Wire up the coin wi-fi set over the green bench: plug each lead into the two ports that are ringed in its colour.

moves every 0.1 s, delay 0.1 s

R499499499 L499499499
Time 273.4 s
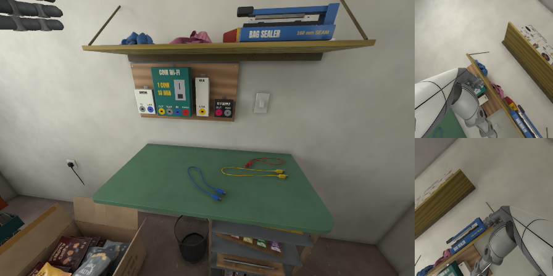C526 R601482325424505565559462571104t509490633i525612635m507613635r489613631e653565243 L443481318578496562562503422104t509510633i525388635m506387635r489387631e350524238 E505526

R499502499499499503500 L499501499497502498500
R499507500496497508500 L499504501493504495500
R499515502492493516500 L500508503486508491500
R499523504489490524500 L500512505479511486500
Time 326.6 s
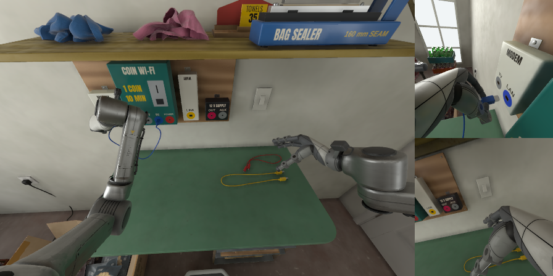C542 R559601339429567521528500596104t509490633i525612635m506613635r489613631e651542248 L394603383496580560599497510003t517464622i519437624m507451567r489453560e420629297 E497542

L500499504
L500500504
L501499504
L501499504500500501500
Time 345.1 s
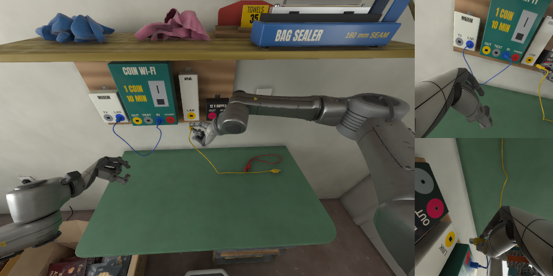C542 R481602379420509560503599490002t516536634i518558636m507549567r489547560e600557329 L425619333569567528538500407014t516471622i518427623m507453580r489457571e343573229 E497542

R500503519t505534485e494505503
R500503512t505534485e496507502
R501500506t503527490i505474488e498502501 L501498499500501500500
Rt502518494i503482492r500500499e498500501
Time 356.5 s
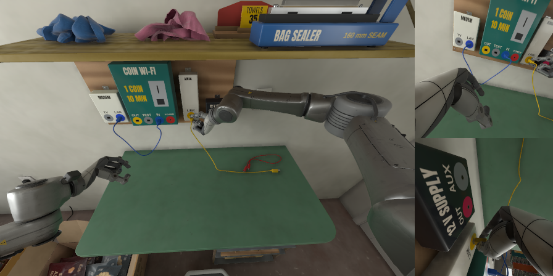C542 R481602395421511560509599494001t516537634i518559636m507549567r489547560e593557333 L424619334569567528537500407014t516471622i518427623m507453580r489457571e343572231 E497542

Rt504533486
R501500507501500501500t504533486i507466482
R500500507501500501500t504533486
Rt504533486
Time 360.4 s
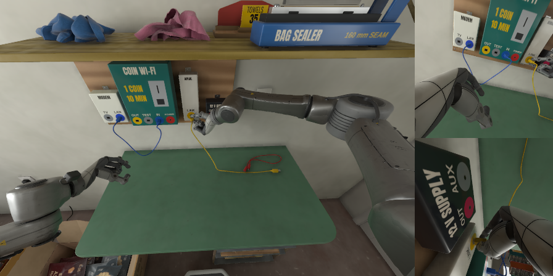C542 R481602395419510557508600495002t516537634i517559636m507549567r489547560e595558332 L424619334569567528537500407014t516471622i518427623m507453580r489457571e343572230 E497542

R500500507t504533486
R500500509t504533486
R500500510t504533486
R500500511t504533486
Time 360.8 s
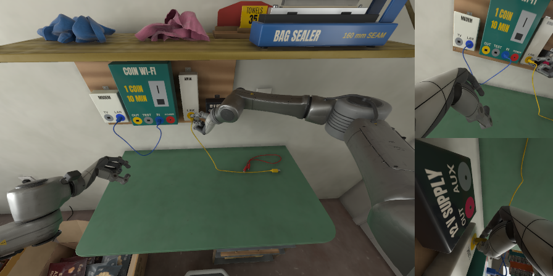C542 R481602396418510557508600495001t516537634i517559636m507549567r489547560e594559333 L424619334569567528537500407014t516471622i518427623m507453580r489457571e343572231 E497542

R500500512t504533486
R500500512t504533486
R500500512t504533486
Rt504533486
Rt504533486
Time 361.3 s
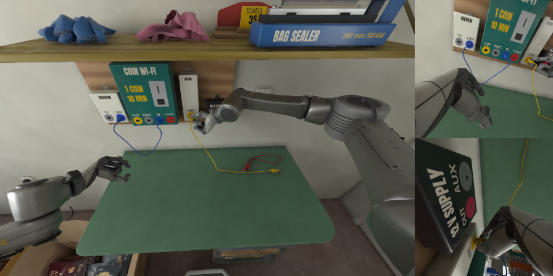C542 R481602397418510557508600495001t516537634i517559636m507549567r489547560e594559334 L424619335569566528537500407014t516471622i518427623m507453580r489457571e343572232 E497542

Rt504533486
R500500514t504533486
R500500515t504533486
R500500514t504533486
R501500515t504533486
R501500516t504533486
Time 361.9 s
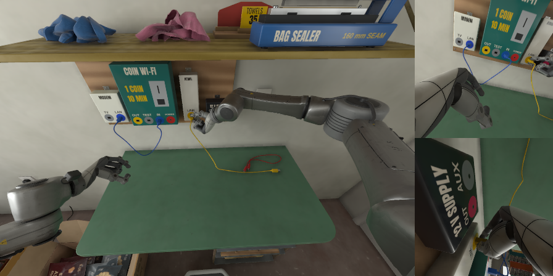C542 R481602398418510557508600495001t516537634i517559636m507549567r489547560e594560334 L424619335569566528537500407014t516471622i518427623m507453580r489457571e343572232 E497542

R501500518t504533486
R501501503500501500500t504533486
Rt504533486
Rt504533486
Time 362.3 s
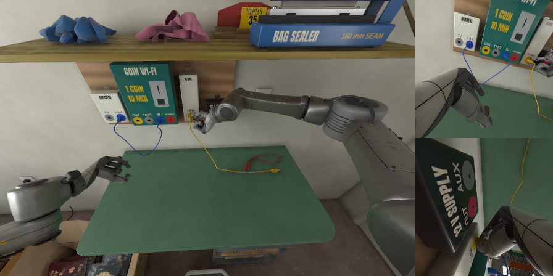C542 R481602397418510557508600495001t516537634i517559636m507549567r489547560e594560334 L424619335569566528537500407014t516471622i518427623m507453580r489457571e343572232 E497542

Rt504533486
Rt504533486
Rt504533486
R501500500500500500500t504533486
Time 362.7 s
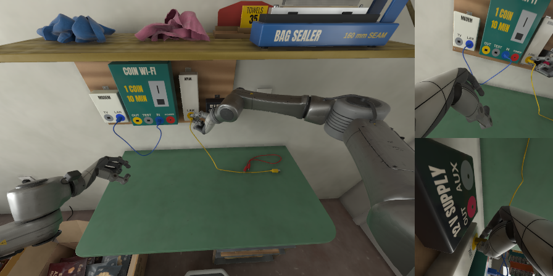C542 R481602396418510557508600495002t516536634i517559636m507549567r489547560e594559333 L424619334569567528537500407014t516471622i518427623m507453580r489457571e343572231 E497542

Rt504533486
Rt504533486
Rt504533486
R501499499t504533486
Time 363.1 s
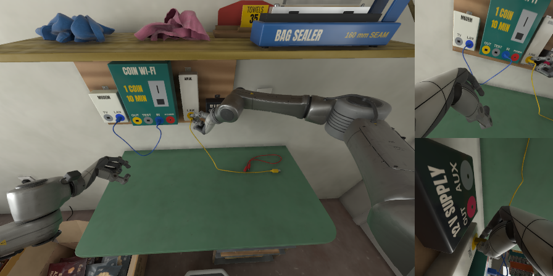C542 R481602395418509557508600495002t516536634i517559636m507549567r489547560e594559332 L424619334569567528537500407014t516471622i518427623m507453580r489457571e343572230 E497542

Rt504533486
Rt504533486
Rt504533486
Rt504533486
R501499499t504533486
Rt504533486
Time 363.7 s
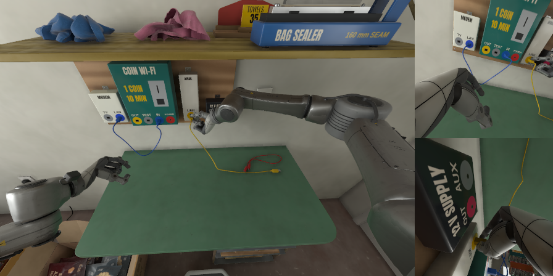C542 R481602395418510557508600495002t516536634i517559636m507549567r489547560e594558332 L425619333569567528537500407014t516471622i518427623m507453580r489457571e343572229 E497542

Rt504533486
Rt504533486
Rt502522492i504477490
Rt501505498i501494498
Rt500499500i499500500
Ri499500500
Ri500500499
Rt500499500i500500499
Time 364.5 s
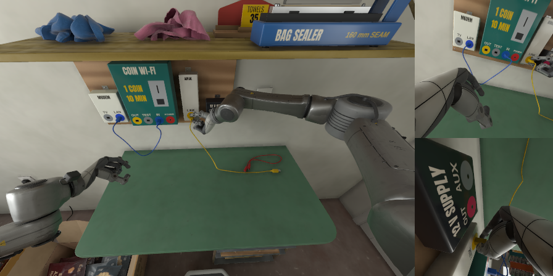C542 R481602395418510557508600495005t516534634i517561637m507549567r489547560e594558332 L425619333569567528537500407014t516471622i518427623m507453580r489457571e343572229 E497542

Rt500497499i500503499
Rt499494500i499510499m500499505r500498504
Rt499492500i499513499m500500505r500499505
Rt499495500i499509500m500499504r500499506
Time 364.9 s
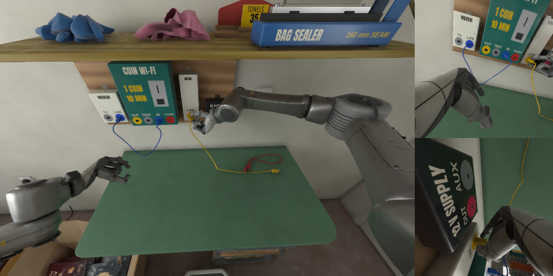C542 R481602395418510557508600495012t515530634i517567635m507549570r489545563e594558332 L425619333569567528537500407014t516471622i518427623m507453580r489457571e343572229 E497542

Rt500499500i500503500m500499507r500499506
Rt500502500m499499505
Ri500499500m499501504r500499504
Rt500502500m500500502r500499502
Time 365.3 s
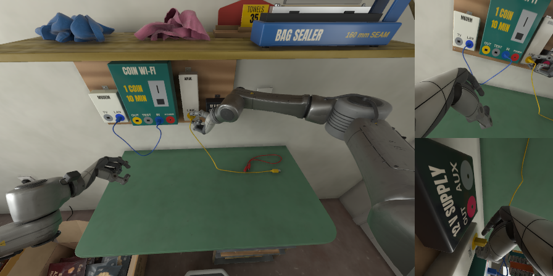C542 R481602395418510557508600495017t515528634i517573635m507548577r489544569e594558332 L425619333569567528537500407014t516471622i518427623m507453580r489457571e343572229 E497542

R503499498m500499503
R507499499m500500502
R511498497500501500500m500500502
R516496489
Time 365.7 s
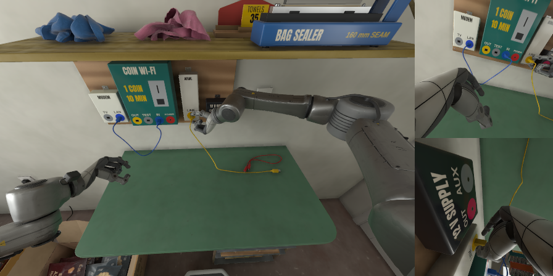C542 R483602395419510557508600495015t515529634i516573635m507547579r489543571e595558331 L425619333569567528537500407014t516471622i518427623m507453580r489457571e343572229 E497542

R520494481499500501500
R520491473498501502500
R518489469496503504500
R516490467491506509500
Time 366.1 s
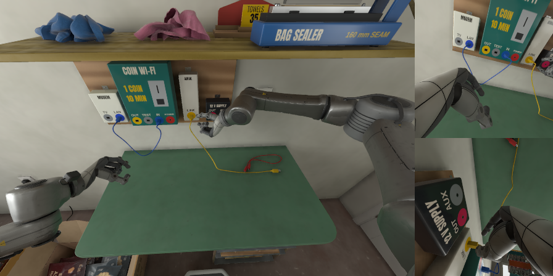C542 R490599387420509559506600493015t515529634i516573635m507547580r489543571e603556327 L424619333569567528537500407014t516471622i518427623m507453580r489457571e343572229 E497542

R515493469487508513500
R516496473484510515500
R517497476483511516500e522506483
R517498478483512517500
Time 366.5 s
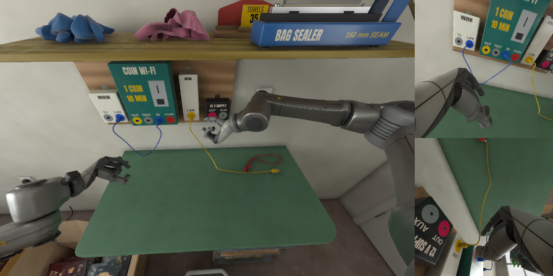C542 R497597375426508567486595474015t515529634i516573635m507547580r489543571e614557321 L424619333569567528537500407014t516471622i518427623m507453580r489457571e343572229 E497542

R517498479483512517500
R517499480482511517500
R516499482482511517500
R516500483483512516500
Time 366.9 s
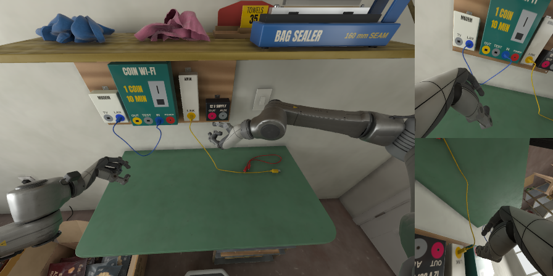C542 R504597367438510578457579456015t515529634i516573635m507547580r489543571e623560312 L424620333569567528537500407014t516471622i518427623m507453580r489457571e343572229 E497542

R516500484483512516500
R515500485483512517500
R516500486482512517500e514502481
R516500487483512516500e514501481
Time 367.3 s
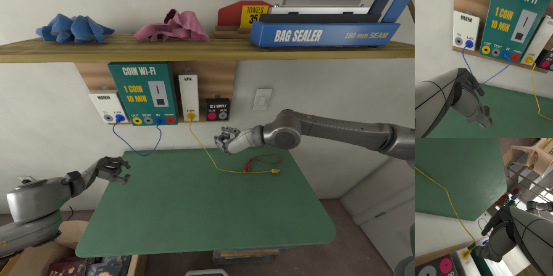C542 R511597361449517585432552449015t515529634i516573635m507547580r489543571e631564304 L424620334569567528537500407014t516471622i518427623m507453580r489457571e343572229 E497542

R515501488483512516500
R515501489483512516500
R515501490482512516500
R515502491482512516500
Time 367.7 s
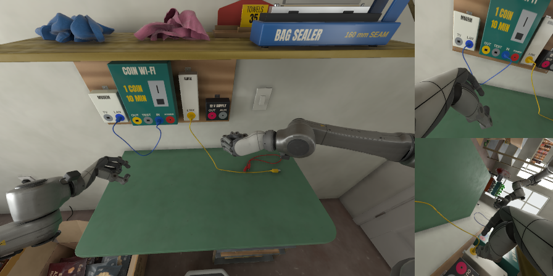C542 R519598357460530587414521453015t515529634i516573635m507547580r489543571e637564295 L424619334569567528537500407014t516471622i518427623m507453580r489457571e343572230 E497542

R513502493485511514500
R508500496492506508500
hold
hold
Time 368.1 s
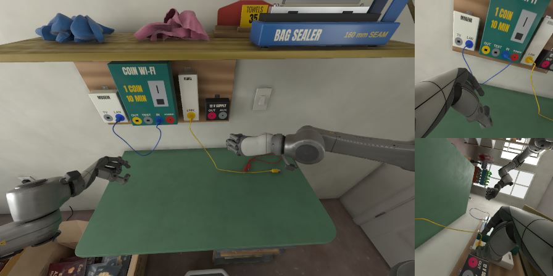C542 R523599355465539585407498462015t515529634i516573635m507547580r489543571e640564289 L424619334569567528537500407014t516471622i518427623m507453580r489457571e342572230 E497542

hold
hold
hold
R499499498
R499498498
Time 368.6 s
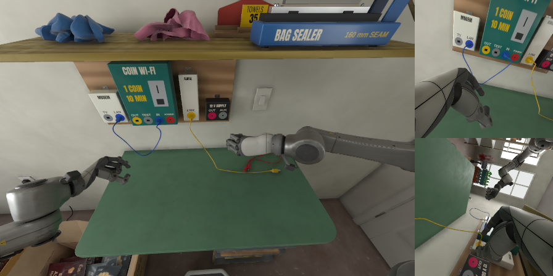C542 R523599355465539585407498462015t515529634i516573635m507547580r489543571e641564288 L424619334569567528537500407014t516471622i518427623m507453580r489457571e343572230 E497542

hold
hold
R506501496492505506500e503495496
R512502494485510513500e506484491 Le499500501
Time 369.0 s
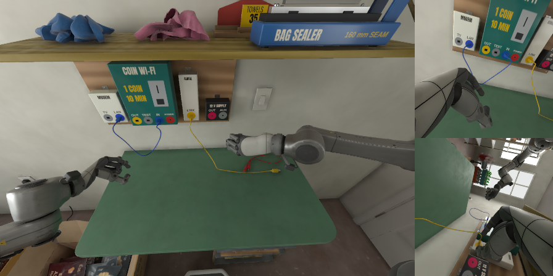C542 R523599355465539585407499462015t515529634i516573635m507547580r489543571e641563289 L424619334569567528537500407014t516471622i518427623m507453580r489457571e343572230 E497542

R515502494482512516500e505473492 Le499500501
R515503495482513516500
R515503496482513516500
R516504497482512516500
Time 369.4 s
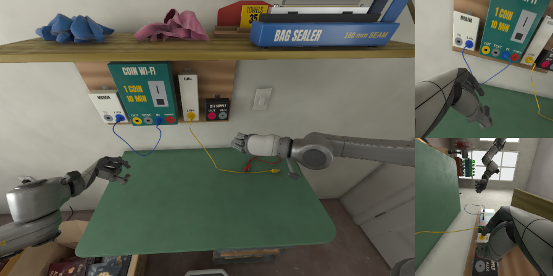C542 R529601353469552579406472482015t515529634i516573635m507547580r489543571e643555285 L424619334569567528537500407014t516471622i518427623m507453580r489457571e343572230 E497542

R515504497483512516500
R516505497483512516500
R515505498482512516500
R515506498482512516500
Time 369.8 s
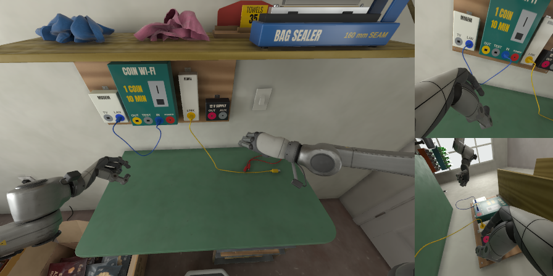C542 R535603351468565569415448509015t515529634i516573635m507547580r489543571e646557277 L424619334569567528537500407014t516471622i518427623m507453580r489457571e342572230 E497542

R515505499483513515500
R515506499483512515500
R515506498482512516500
R515507498482513516500
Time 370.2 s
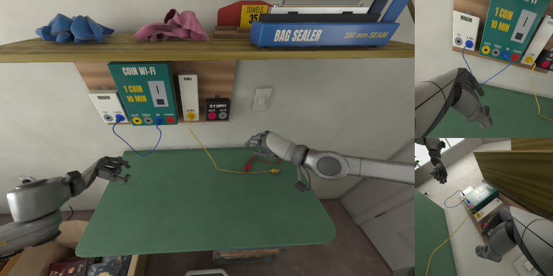C542 R541606351463574556433437539015t515529634i516573635m507547580r489543571e648558272 L424619334569567528537500407014t516471622i518427623m507453580r489457571e342572230 E497542

R514506498483513515500
R514507498483513515500
R514507498482513515500
R514508497482513515500
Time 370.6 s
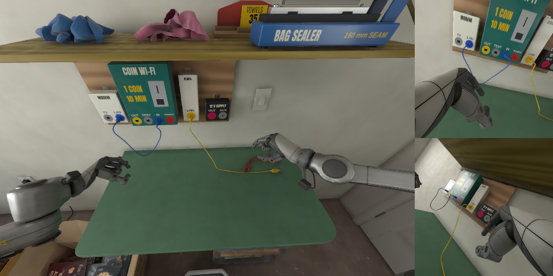C542 R547610350454578543458438566015t515529634i516573635m507547580r489543571e649558267 L424619334569567528537500407014t516471622i518427623m507453580r489457571e342572230 E497542

R513508496482513515500
R513508495483513514500e503501491
R512508494483513514500e503504489
R512508493482514514500e503504489
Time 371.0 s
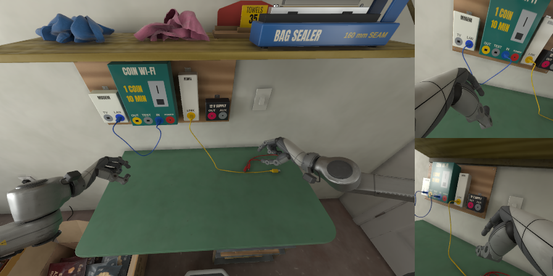C542 R552613348444577532485453587015t515529634i516573635m507547580r489543571e650558263 L424619334569567528537500407014t516471622i518427623m507453580r489457571e342572230 E497542

R511508491482514514500e503498491
R511507489482514513500e502495490
R510507488483514512500e502495490
R508507488484513510500e502493493
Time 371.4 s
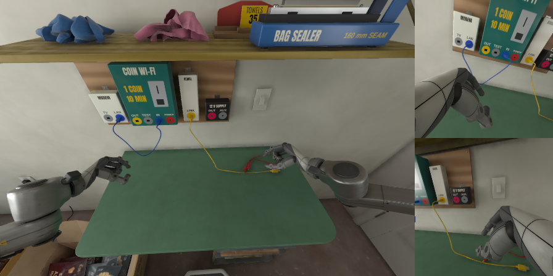C542 R557617345434571524512478597015t515529634i516573635m507547580r489543571e651558258 L424620334569567528537500407014t516471622i518427623m507453580r489457571e342572230 E497542

R505504490488510508500
R504502492492507505500
R503501495496503502500
hold
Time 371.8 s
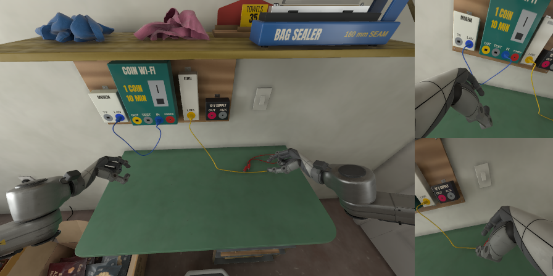C542 R559618341429567522528499596015t515529634i516573635m507547580r489543571e652554255 L424619334569567528537500407014t516471622i518427623m507453580r489457571e342572230 E497542

R500499499500500500500
hold
B500499500
B500492500
B499478500
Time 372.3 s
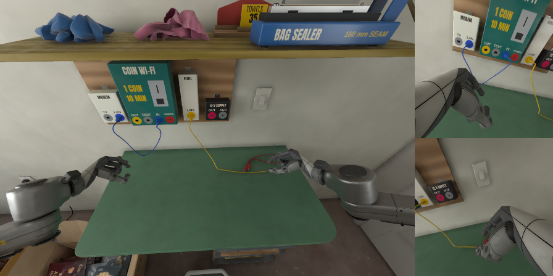C542 R559618340429567521529500596015t515529634i516573635m507547580r489543571e652553255 L424619334569567528537500407014t516471622i518427623m507453580r489457571e342572230 E497542

B499463500
B499451501
B499444501
B498443500
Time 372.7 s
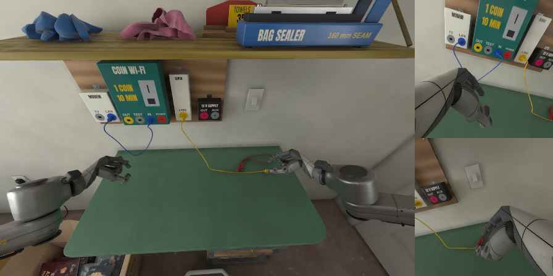C542 R560618340429567521529500596015t515529634i516573635m507547580r489543571e653553255 L425619334569566528537500407014t516471622i518427623m507453580r489457571e344572231 E497542

B498448500
B499456500
B500469500
B500484500
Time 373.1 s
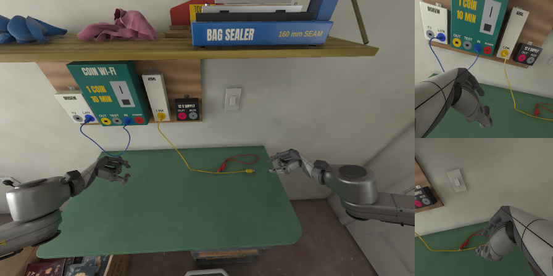C542 R559619340428566521529500596015t515529634i516573635m507547580r489543571e650553256 L424619334569567528537500407014t516471622i518427623m507453580r489457571e341572230 E497542

hold
hold
hold
hold
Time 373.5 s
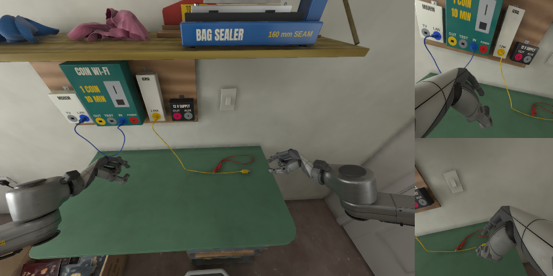C542 R559618340429567521528500596015t515529634i516573635m507547580r489543571e651554256 L424619334569567528537500407014t516471622i518427623m507453580r489457571e342571230 E497542

hold
hold
hold
hold
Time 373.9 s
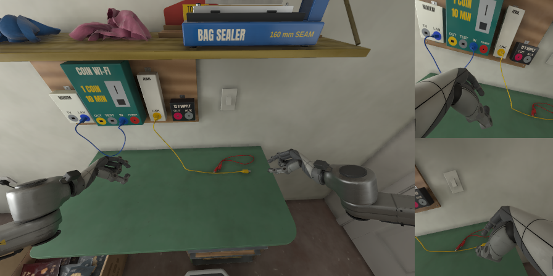C542 R559619340429567521529500596015t515529634i516573635m507547580r489543571e651554255 L424619334569567528537500407014t516471622i518427623m507453580r489457571e342572230 E497542

E501500
E512500
E534500
E556500
